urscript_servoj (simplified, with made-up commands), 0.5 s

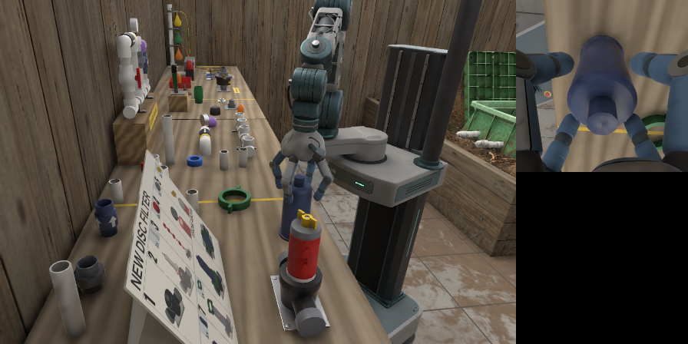R joints 20 -56 -4 132 0 52 104, 429 97 139, 0 0 -100, 38 -93 0, 84, tips 0 -51 157, 51 0 157, 0 51 158, -51 0 157. Torso joints 573. Base. Camera 990 677 558, -54 -73 -43, -81 58 4
servoj([0.3487, -0.9785, -0.0744, 2.3104, 0.0055, 0.9090, 1.8065])
rq_move(122)
set_thumb([0.000, -0.051, 0.157])
set_index([0.051, 0.000, 0.157])
set_middle([0.000, 0.051, 0.158])
set_ring([-0.051, 0.000, 0.157])
set_torso([0.573])
set_base([0.000, 0.000, 0.0000])

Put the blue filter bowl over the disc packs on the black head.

servoj([0.3451, -0.9734, -0.0237, 2.3531, 0.0058, 0.8105, 1.8049])
rq_move(148)
set_thumb([0.000, -0.040, 0.157])
set_index([0.042, 0.000, 0.157])
set_middle([0.000, 0.046, 0.157])
set_ring([-0.048, 0.000, 0.157])
set_base([0.000, 0.000, -0.0001])
